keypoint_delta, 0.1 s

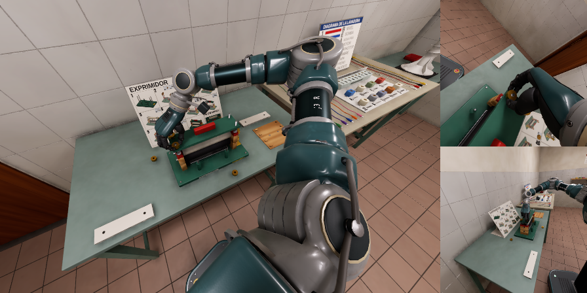R -164 416 337, 1 100 0, -77 0 -64, 18, tips 15 29 124, 24 61 125, 6 64 125, -10 41 57, -21 40 52. Base. Head -43 52. Camera 609, 0 79 62, 100 0 0

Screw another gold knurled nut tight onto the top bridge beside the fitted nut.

R499500499493501484508501519t504527490i498488496m499486494r499501499l500501499 B500500500
